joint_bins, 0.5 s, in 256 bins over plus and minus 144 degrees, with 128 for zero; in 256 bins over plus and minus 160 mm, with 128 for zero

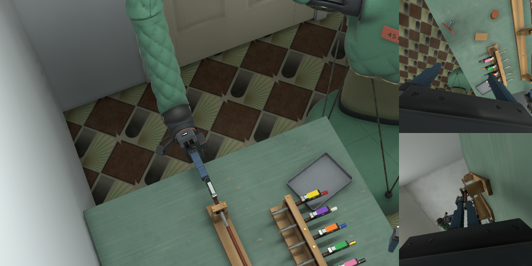R joints -32 129 -24 125 -89 -67 99, 621 -459 78, 79 61 0, -10 13 -99, 8. L joints 111 32 -92 94 108 -97 62, 789 78 316, 0 0 -100, 0 -100 0, 110. Torso joints 553. Camera 1332 -171 1693, -45 -18 -87, -27 96 -6

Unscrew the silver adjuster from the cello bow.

128 128 128 128 128 128 75 13 128 128 128 128 128 128 128 255 128
